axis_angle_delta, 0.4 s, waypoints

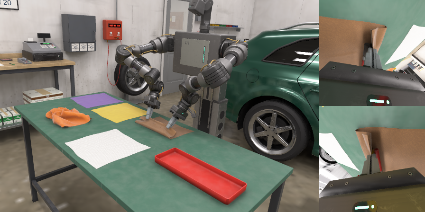R 427 -77 844, 50 24 -83, -86 0 -51, 2. L 427 101 844, 50 -24 -83, 86 0 51, 2. Base. Camera 1383 981 1389, -67 -68 -31, -72 69 5

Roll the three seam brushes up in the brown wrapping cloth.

right position: -2.5 0.0 -0.2; rotation: -0.63 -0.59 -0.50 0.1; gripper: 0.6
left position: -2.4 0.1 -0.3; rotation: 0.84 -0.52 0.14 0.1; gripper: 0.5
